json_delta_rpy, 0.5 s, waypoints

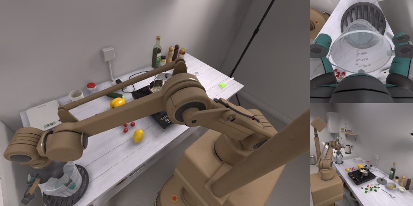R 397 624 156, 2 2 -100, 95 32 2, 133, tips 0 -76 119, 67 39 119, -68 39 119. Camera 56 505 755, 49 -49 -72, -63 -77 9

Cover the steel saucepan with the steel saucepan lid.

{"arm": {"position": {"x": 14.1, "y": -39.5, "z": 53.8}, "grip": 0.91, "thumb": {"thumb_x": 0.0, "thumb_y": 7.5, "thumb_z": 0.0}, "index": {"index_x": -7.7, "index_y": -4.0, "index_z": 0.1}, "middle": {"middle_x": 7.0, "middle_y": -4.2, "middle_z": 0.6}}}
